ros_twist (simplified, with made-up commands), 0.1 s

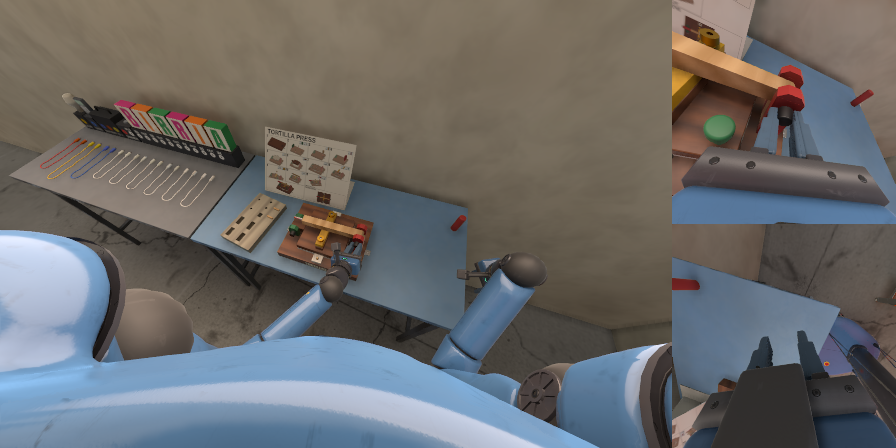R 380 -382 197, 21 -12 -97, -95 -27 -17, 38. L 480 -3 121, 87 -27 -41, -17 -95 26, 20. Base. Camera 97 11 870, 53 8 -84, 16 -99 0

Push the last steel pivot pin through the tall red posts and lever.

right_twist: {linear: {x: 0.000, y: 0.000, z: 0.000}, angular: {x: 0.00, y: 0.00, z: 0.00}}
right_gripper: {position: 0.038}
left_twist: {linear: {x: 0.026, y: -0.005, z: 0.001}, angular: {x: 0.00, y: 0.00, z: 0.00}}
left_gripper: {position: 0.000}
cmd_vel: {linear: {x: 0.000, y: 0.000}, angular: {z: 0.00}}
